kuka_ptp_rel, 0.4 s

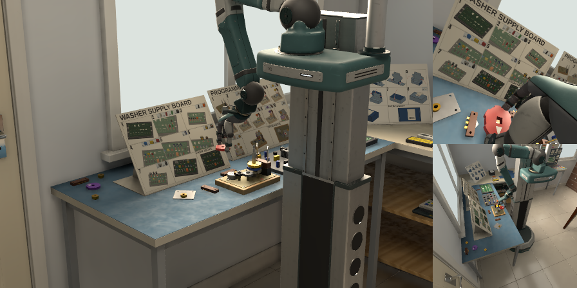R joints 97 72 135 -65 16, 43 -325 957, 16 -5 -99, -34 -94 0, 29, tips 16 17 125, 15 76 126, 6 45 63. Torso joints 942. Base. Camera 1496 1144 1625, -66 -68 -31, -72 70 -1

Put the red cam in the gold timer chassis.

PTP_REL {A1 0.51, A2 -0.03, A3 -0.03, A4 0.08, A5 -0.31}
GRIP(13.4)
SET_base({forward -39.3, left 0.0, turn_left -0.03})
